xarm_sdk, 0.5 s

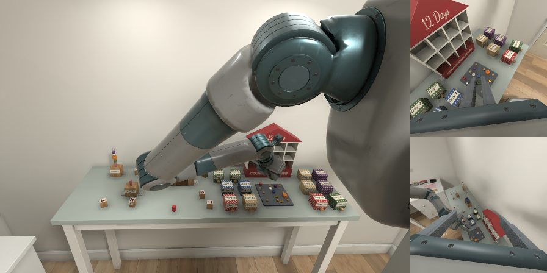R 541 -34 598, 23 73 -65, 91 -40 -13, 128. L 485 110 144, 50 -38 -78, -60 -80 0, 15. Base. Camera -265 318 662, 90 11 -43, 13 -99 4
right.set_servo_cartesian([541.5, -33.7, 597.8, -168.8, -48.5, 57.9])
right.set_gripper_position(850)
left.set_servo_cartesian([484.6, 110.4, 143.7, -179.9, -38.9, -37.0])
left.set_gripper_position(100)
base.move(0.0, 0.0, 0.0)

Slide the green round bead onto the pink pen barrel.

right.set_servo_cartesian([541.1, -32.7, 598.1, -168.8, -48.4, 57.9])
left.set_servo_cartesian([477.8, 239.4, 178.8, -179.5, -38.9, -18.3])
left.set_gripper_position(86)
